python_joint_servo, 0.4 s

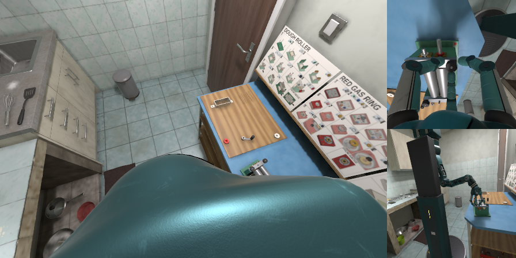R joints 101 8 96 -8 -65 -168, -10 -407 116, 0 0 -100, 37 93 0, 33, tips 0 -25 152, 21 12 153, -21 12 152. Torso joints 836. Base. Camera 91 -22 892, 45 -16 -88, -34 -94 0
arm.servo_j([1.756, 0.147, 1.668, -0.138, -1.131, -2.938])
arm.gripper.move(0.033)
arm.move_thumb(0.000, -0.025, 0.152)
arm.move_index(0.021, 0.012, 0.153)
arm.move_middle(-0.021, 0.012, 0.152)
torso.move(0.836)
base.move(0.000, 0.000, 0.000)

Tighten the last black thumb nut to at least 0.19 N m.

arm.servo_j([1.673, 0.193, 1.608, -0.475, -1.288, -2.367])
arm.gripper.move(0.007)
arm.move_thumb(0.000, -0.017, 0.152)
arm.move_index(0.014, 0.008, 0.153)
arm.move_middle(-0.014, 0.009, 0.152)
